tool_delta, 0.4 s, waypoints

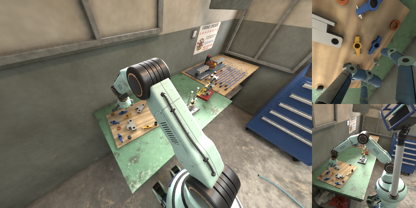R -230 624 532, -8 97 21, -39 -22 89, 75, tips 0 28 103, 47 27 147, -47 27 147. Base. Head -37 47. Camera 709, 0 73 69, 100 0 0

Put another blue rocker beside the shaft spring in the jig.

R536516526502500501500t500500500i500500500m500500500 B500500500
